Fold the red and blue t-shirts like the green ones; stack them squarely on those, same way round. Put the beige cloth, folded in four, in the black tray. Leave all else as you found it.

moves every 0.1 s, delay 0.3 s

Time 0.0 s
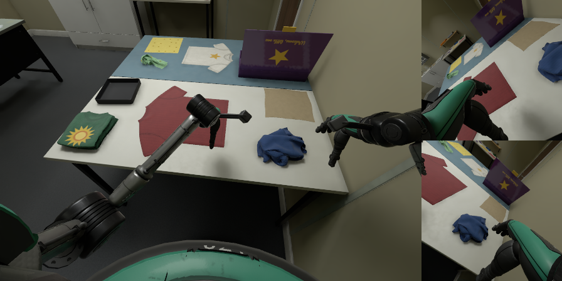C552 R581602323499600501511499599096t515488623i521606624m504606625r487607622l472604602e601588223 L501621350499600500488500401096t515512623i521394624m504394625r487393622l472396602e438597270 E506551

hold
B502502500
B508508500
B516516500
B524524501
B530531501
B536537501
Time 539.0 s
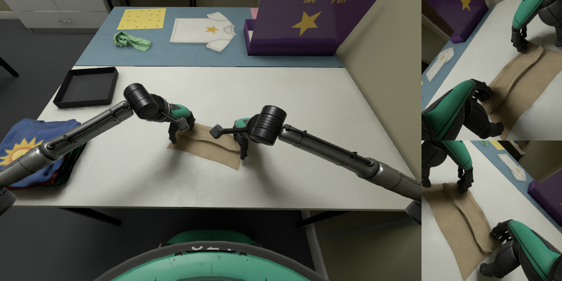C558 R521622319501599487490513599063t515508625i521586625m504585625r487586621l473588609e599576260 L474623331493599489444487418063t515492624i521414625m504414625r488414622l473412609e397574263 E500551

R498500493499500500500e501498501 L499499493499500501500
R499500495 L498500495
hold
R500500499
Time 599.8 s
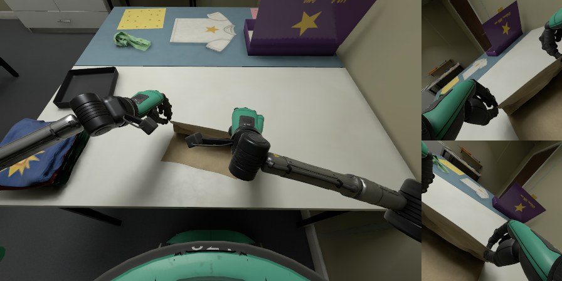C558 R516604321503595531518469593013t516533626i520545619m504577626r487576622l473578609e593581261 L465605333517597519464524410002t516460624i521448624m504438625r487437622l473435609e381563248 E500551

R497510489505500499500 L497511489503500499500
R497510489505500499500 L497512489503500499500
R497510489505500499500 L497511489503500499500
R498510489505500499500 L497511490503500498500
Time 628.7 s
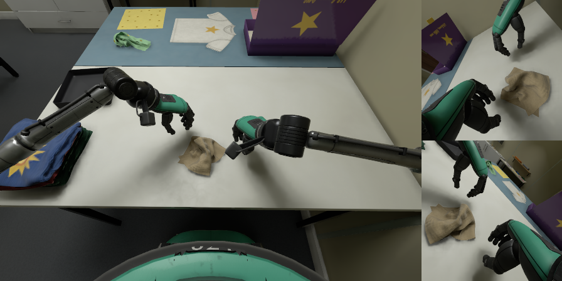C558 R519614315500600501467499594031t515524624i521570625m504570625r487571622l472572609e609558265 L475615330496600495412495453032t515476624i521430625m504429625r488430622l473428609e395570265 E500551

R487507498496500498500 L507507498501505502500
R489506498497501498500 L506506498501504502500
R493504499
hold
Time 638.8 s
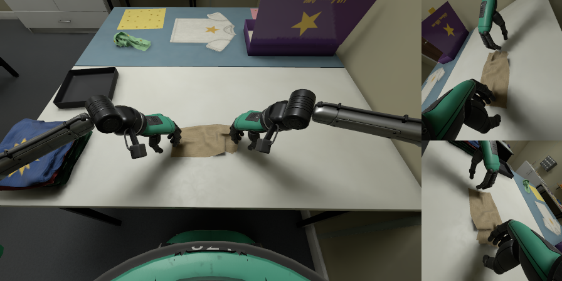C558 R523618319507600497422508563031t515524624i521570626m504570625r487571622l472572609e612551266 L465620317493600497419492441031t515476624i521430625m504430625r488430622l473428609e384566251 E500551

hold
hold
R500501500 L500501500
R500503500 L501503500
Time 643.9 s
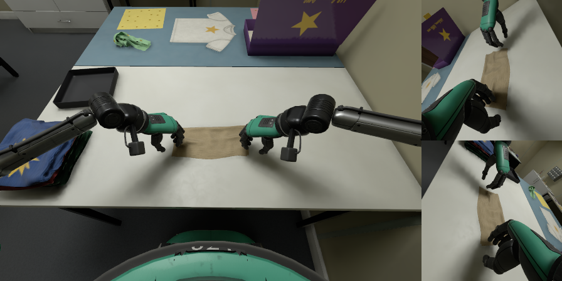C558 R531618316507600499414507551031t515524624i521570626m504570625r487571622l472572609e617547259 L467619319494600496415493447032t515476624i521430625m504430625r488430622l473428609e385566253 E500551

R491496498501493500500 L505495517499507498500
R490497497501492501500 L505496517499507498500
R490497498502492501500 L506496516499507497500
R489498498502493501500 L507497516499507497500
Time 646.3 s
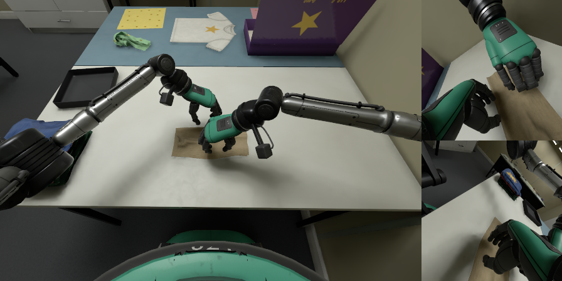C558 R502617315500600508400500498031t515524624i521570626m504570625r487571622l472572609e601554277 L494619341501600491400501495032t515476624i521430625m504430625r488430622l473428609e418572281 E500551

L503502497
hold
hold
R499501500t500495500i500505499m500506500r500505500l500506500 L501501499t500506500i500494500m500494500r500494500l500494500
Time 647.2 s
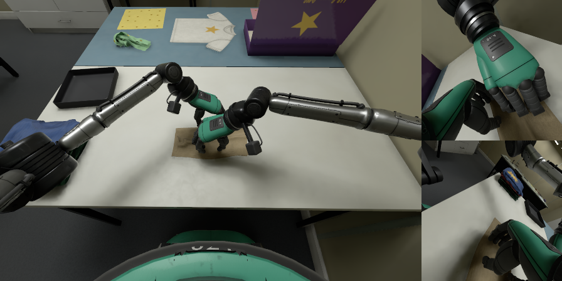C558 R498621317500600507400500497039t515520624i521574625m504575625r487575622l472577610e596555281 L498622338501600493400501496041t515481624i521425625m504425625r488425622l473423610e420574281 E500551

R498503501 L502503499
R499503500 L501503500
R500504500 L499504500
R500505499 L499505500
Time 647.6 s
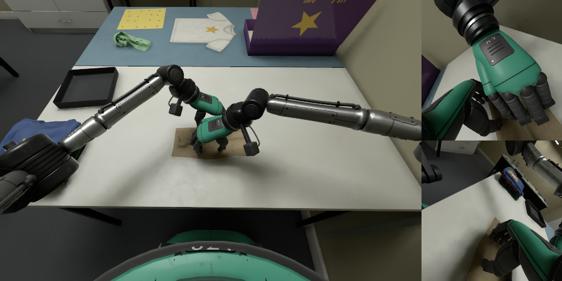C558 R498622317500600507400500497047t515516624i521578625m504578625r487578622l472581609e595556281 L499623338501600493400501496048t515484624i521422625m504422625r487422622l473420609e420574280 E500551

R500505499 L500505500
R500504500 L500505500
R500504500 L500504499
R500503500 L500503499
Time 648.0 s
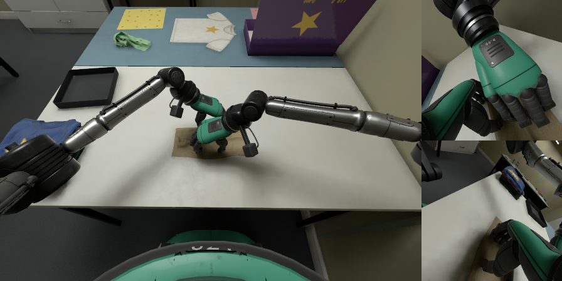C558 R497624317500600507400500497047t515516624i521578625m504578625r487578622l472581609e595557281 L499625338501600493400501497048t515484624i521422625m504422625r487422622l473420609e421575280 E500551

R500503500i500501501 L500503500
Lm500500501
Lt501500500
R501504500
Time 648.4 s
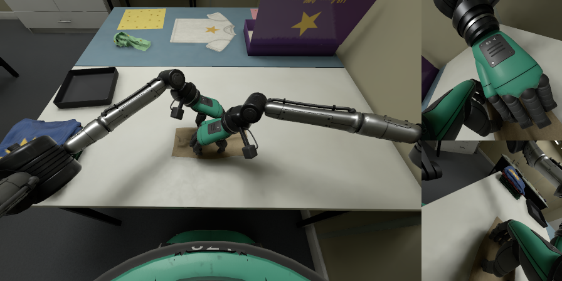C558 R497625317499600507400500497048t515515624i521577625m504578625r487578622l472581609e594557281 L499626338501600493400501497048t514485624i521422625m504422625r487422622l473420609e421575280 E500551

Ri500503500 Lm500499501
Rt500506500i500495500m500495500r500494500l500496500 Lt500494500i500505500m500505500r500506500l500504500
Rt500511500i500489500m500489500r500488500l500490500 Lt500488500i500511500m500511500r500511500l500510500
Rt500512500i500488500m500488500r500487500l500489500 Lt500488500i500512500m500512500r500512500l500511500
Rt501511500i500490500m500490500r500494499l500489500 Lt500489500i500510500m500510500r500506500l500510500
Rt501503500r500496499l500495500 Lt500496500m500505500r500505500l500505500
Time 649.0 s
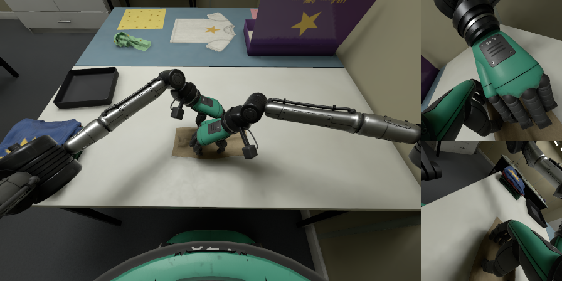C558 R497625317499600507400499497043t515517624i521575625m504576625r487575622l472579610e594558281 L499626338501600493400501497044t515483624i521424625m504425625r487425622l473422609e421575280 E500551

Rt500503500l500497500 Lt500496500l500503500
Rt501504499i500498499r500495500l500496500 Lt501495499i500503499r500506500l500505500
Rt502515496i500492498m500496499r500494500l500494500 Lt502484496i499508498m500504499r500506500l500506500
Rt503523492i500488496m500493497 Lt502477492i499512496m500506498r500506500l500506500
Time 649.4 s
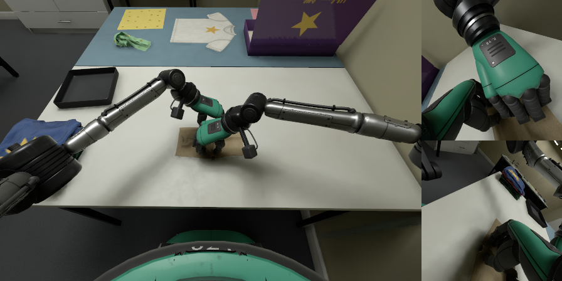C558 R497625317499600507400499497021t515528624i521564625m504564625r487565621l472567610e594558281 L499626338501600493400500497022t515473625i521436625m504437625r487435622l472433610e421575281 E500551

Rt502518494i500490497m500494498r500497500l500497500 Lt501484495i500509498
Rt500506498i500496499r500497500l500497500 Lt500496499i500503499m500502500r500503500l500503500
Rt500501500i500498500m500499500 Lt500501501i500501500m500501501
Rt500498501i500499500m500499500r500498500l501498500 Lt499503501r500502500l500502500
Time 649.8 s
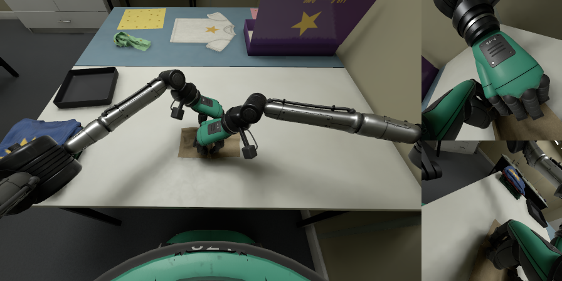C558 R497625317499600507400500497001t516542620i521557623m504559624r487559621l472561610e594558281 L499626338501600493400501497001t516458621i521443624m504441623r487442622l472440610e421575280 E500551

Rt500497502i500500501m500500501r500498500l501498500 L499502500t499504502i500500501m500500501r500502500
Rt499495502i500501501 Lt499505502l500502500
Li500499501r500502500
Rm500499500r500498500l500498500 Lt500503501l500502500
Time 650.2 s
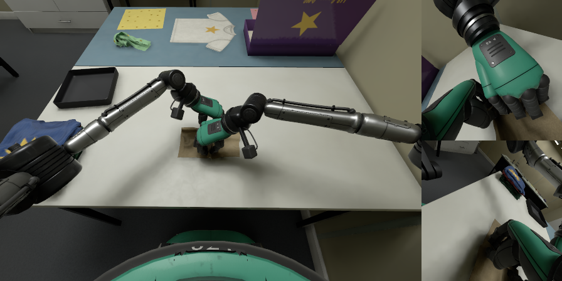C558 R497625317499600507400500497003t516539622i521556624m504559624r487556621l473558610e594558281 L499626338501600493400501497003t516461622i521444624m504443624r487445622l472443610e421575280 E500551

Rt500497501 Lm500500501
Rt500497501i500502501 Lt500503501
Rt500497501 Lr500501500
Rt500497501
hold
Ll501501500
Rt500497501 Lt500503501
hold
Rt500499500i500501501 Lt500501500i500501500m500500501
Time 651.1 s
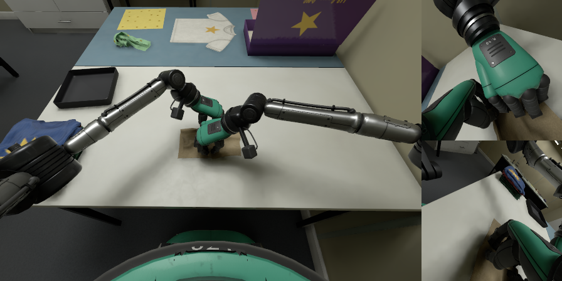C558 R497625317499600507400500497007t515536623i521556624m504558625r487554621l473556610e594558281 L499626338501600493400501497006t515464624i521443625m504443624r487447622l473446610e421575280 E500551

R501502500t500504499i500499500m500499500 L499502500t500496499i500503499m500501500
Rt501508498i500497499m500497499 Lt501492498i500505499m500502500
Rt501508498i500497499 Lt501492498
R501501500t501506498i500497499r500499500l500499500 L499501500t500493498i500504499m500502500r500501500
Lt500493498r500502500l500501500
Rt501505498 Li500505499
Lm500502500
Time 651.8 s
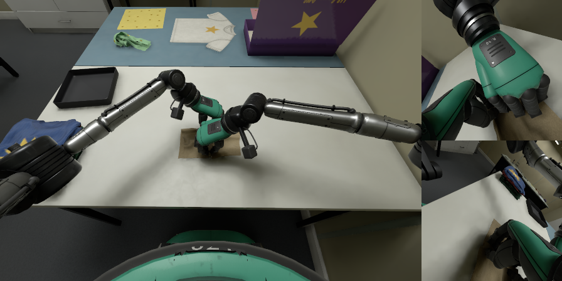C558 R497625317500600507400500497002t515540622i521555624m504557624r487553621l473555610e594557281 L499626338501600493400501497001t516461623i521445625m504445624r487448622l473446610e421575280 E500551

Ll500501500
Lt500492498m500503500r500501499
Lt500492497i499505498l500501500
Lt500491497r500502500l500501500
Li500506498m500503499l500501500
Li500506498
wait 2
R500499500 L499500500
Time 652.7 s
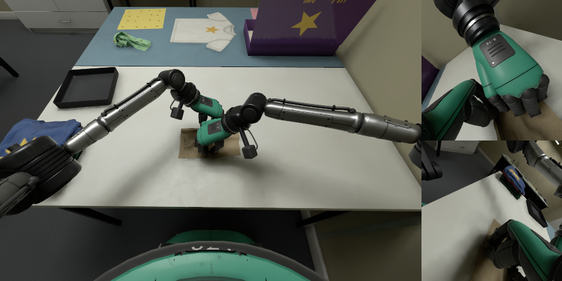C558 R497625317500600507400500497001t515540622i521555624m504557624r487553621l473555610e594557281 L499626338501600493400501497000t516461623i521446625m504446625r487451622l472448610e421575280 E500551

R500497500 L499498500
R500494500 L499495500
R500492500 L500492500
R500491500 L500491500
R500491500 L500491500
R500491500 L500490500e497494503
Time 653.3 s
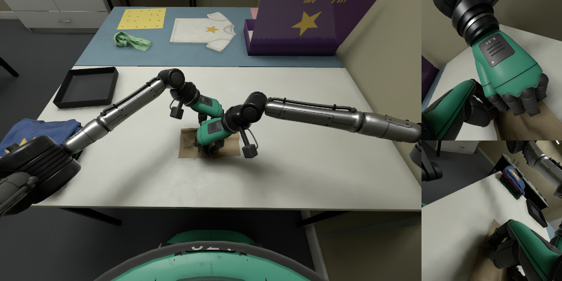C558 R497624317500600507400500497001t515540622i521555624m504557624r487553621l473555610e595557281 L499625338501600493400501497000t516461623i521446625m504446625r487451622l472449610e421575280 E500551

R500490500 L500490500
R500490500 L500490500
R500490499 L500491500
R500491499 L500491500
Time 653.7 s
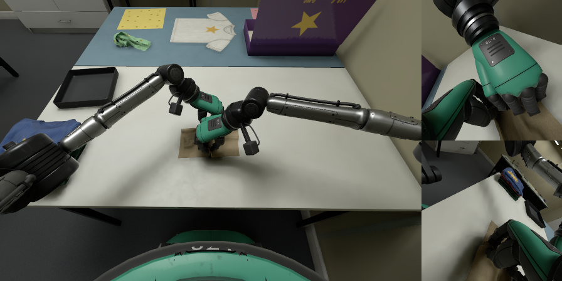C558 R497620317500600507400500497001t515540622i521555624m504557624r487553621l473555610e595556281 L499622338501600493400501496000t516461623i521446625m504446625r487451622l472449610e420574281 E500551

R500492500 L500492500
R500494500 L500493500
R500495500 L500494501
R500497500
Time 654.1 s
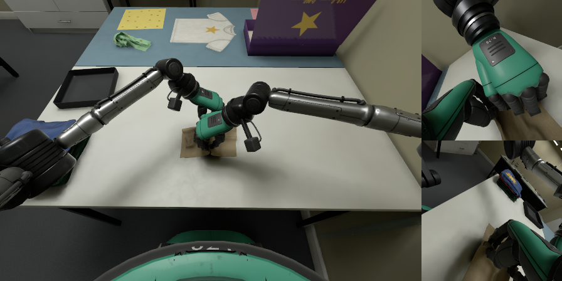C558 R497617317500600507400500497001t515540622i521555624m504557624r487553621l473555610e596554281 L499618338501600493400501496000t516461623i521446625m504446625r487451622l472449610e419572282 E500551

R500498500
hold
hold
hold
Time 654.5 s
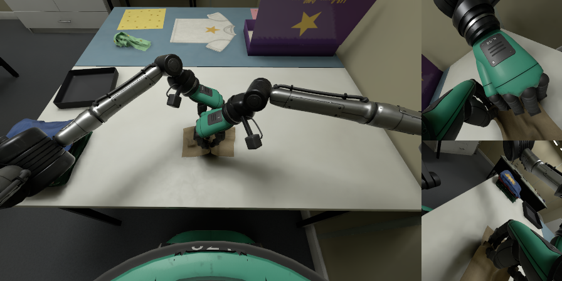C558 R497614317500600507400500497001t515540622i521555624m504557624r487553621l473555610e596554281 L499616338501600493400501496000t516461623i521446625m504446625r487451622l472449610e419572282 E500551

hold
R500498499 L500497499
R500496499 L500495500
R500494500 L500493500
R500493500 L500493500
R500492500 L500493500
R500492500 L500492500
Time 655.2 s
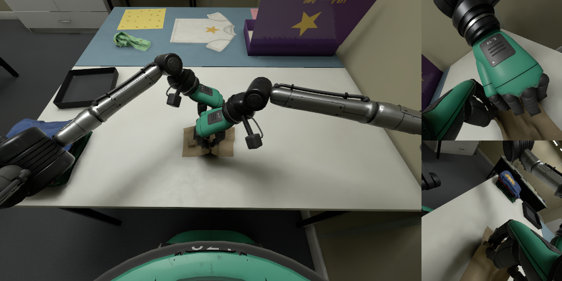C558 R497614317500600507400500497001t515540622i521555624m504557624r487553621l473555610e596553281 L499615338501600493400501496000t516461623i521446625m504446625r487451622l472449610e419571282 E500551

R500491499 L500491500
R500491499 L499491500
R500490500e502493502 L499491500
R500490500 L500490500
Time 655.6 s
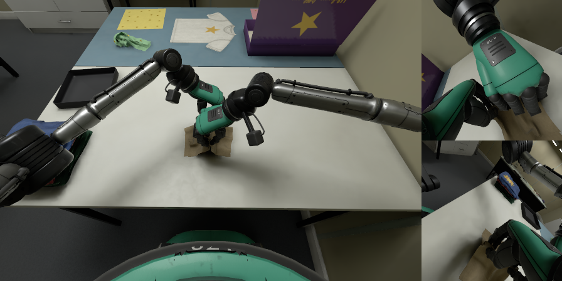C558 R497611317500600507400500497001t515540622i521555624m504557624r487553621l473555610e597552281 L499612338501600493400501496000t516461623i521446625m504446625r487451622l472449610e418571283 E500551

R500489500 L500489500
R500489499 L500488500
R500489499 L500488499
R500488500 L500488500
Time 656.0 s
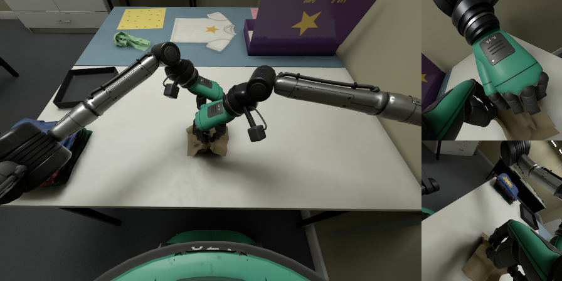C558 R497607317500600507400500497001t515540622i521555624m504557624r487553621l473555610e597550282 L499608338501600493400501496000t516461623i521446625m504446625r487451622l472449610e418569283 E500551

R500488500 L500489500
R500488500 L500489500
R500489500 L500489500
R500489500 L500488500
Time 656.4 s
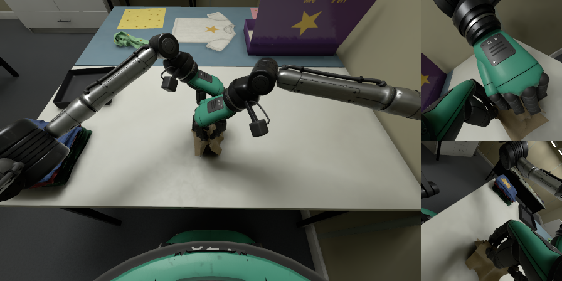C558 R497602317500600507400500497000t515540622i521555624m504556624r487553621l473555610e598548282 L499603338501600493400501496000t516461623i521446625m504446625r487451622l472449610e418568284 E500551

R500489500 L500489500
R500489500 L500489500
R500490500 L500490500
R500491499 L500490500
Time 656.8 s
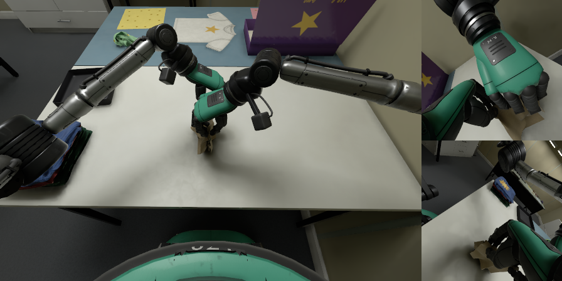C558 R497597317500600507400500496000t515540622i521555624m504556624r487553621l473555610e598546282 L499598338501600493400501496000t516461623i521446625m504446625r487451622l472449610e417566285 E500551

R500491499 L500491500
R500491500 L500491500
R500492500 L500492500
R500493500 L500493500
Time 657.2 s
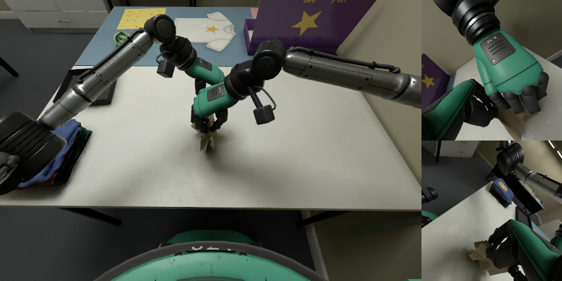C558 R497594317500600507400500497000t515540622i521555624m504556624r487553621l473555610e598545283 L499594338501600493400501496000t516461623i521446625m504446625r487451622l472449610e417565286 E500551

R500494499 L500494500
R500495499 L500495500
R500497500
R500498500 L500498499
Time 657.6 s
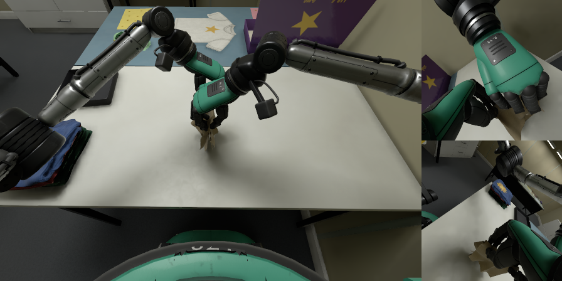C558 R497591317500600507400500497000t515540622i521555624m504556624r487553621l473555610e598544283 L499592338501600493400501496000t516461623i521446625m504446625r487451622l472449610e418564286 E500551

hold
L500500500
hold
hold
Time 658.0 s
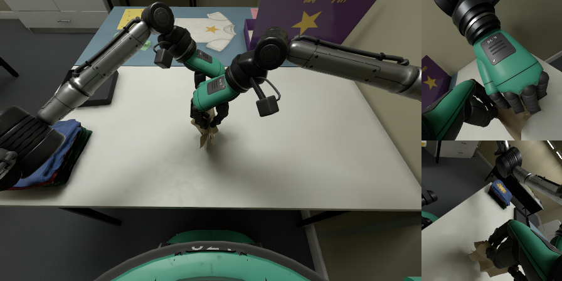C558 R497589317500600507400500496000t515540622i521555624m504556624r487553621l473555610e598544283 L499590338501600493400501496000t516461623i521446625m504446625r487451622l472449610e418564287 E500551

hold
hold
hold
hold
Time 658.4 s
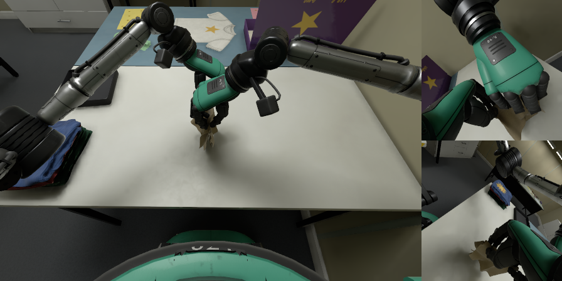C558 R497589317500600507400500496000t515540622i521555624m504556624r487553621l473555610e598544283 L499591338501600493400501496000t516461623i521446625m504446625r487451622l472449610e418564287 E500551

hold
E506499
E525496
E555492
E590488
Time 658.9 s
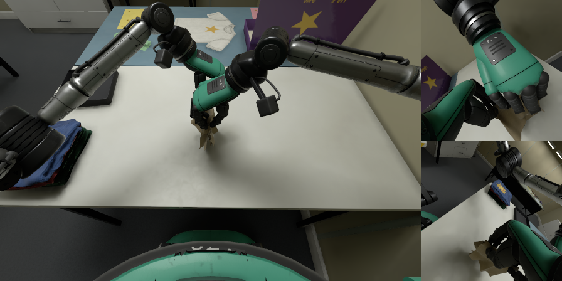C558 R497589317500600507400500496000t515540622i521555624m504556624r487553621l473555610e598544283 L499591338501600493400501496000t516461623i521446625m504446625r487451622l472449610e418564287 E500551

E621484
E644481
E655480
E653480
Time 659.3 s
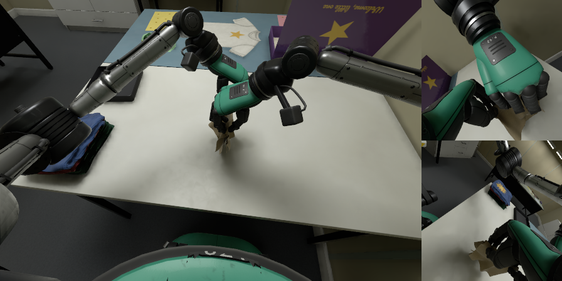C556 R518590314501600507402500519000t515540622i521555624m504556624r487553621l473555610e608544259 L524591335499600493402501519000t516461623i521446625m504446625r487451622l472449610e433564303 E513549

E638482
E612485
E577490
hold
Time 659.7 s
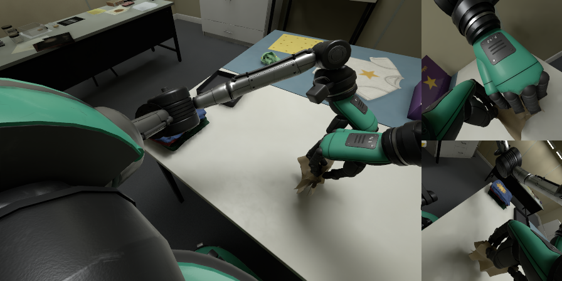C549 R564593286505600505431500572000t515540622i521555624m504556624r487553621l473555610e606547188 L581594299495600495431501572000t516461623i521446625m504446625r487451622l472449610e489567326 E549545

hold
hold
hold
hold
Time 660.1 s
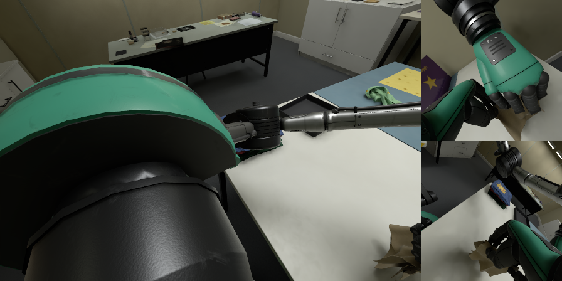C545 R579594262506600503457500590000t515540622i521555624m504556624r487553621l473555610e588549156 L600595269494600496457501590000t516461623i521446625m504446625r487451622l472449610e520568323 E567542

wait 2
E493500
E473503
E441507
E406513
E376517
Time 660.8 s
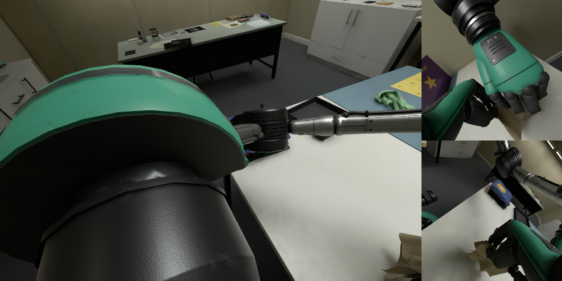C545 R580594261506600503458500591000t515540622i521555624m504556624r487553621l473555610e587549155 L600595268494600496458501591000t516461623i521446625m504446625r487451622l472449610e521569323 E567542

E355520
E345520
E348520
E364518
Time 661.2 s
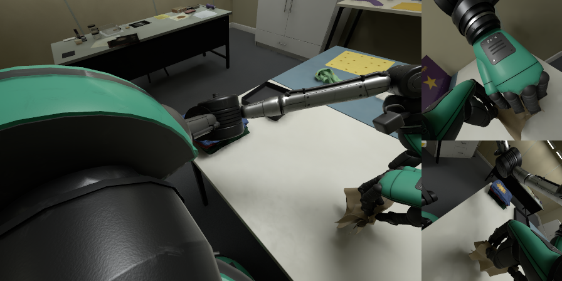C549 R566593284505600504433500575000t515540622i521555624m504556624r487553621l473555610e605547185 L583594296495600495433501574000t516461623i521446625m504446625r487451622l472449610e492567326 E550544

E391515
E427510
hold
hold
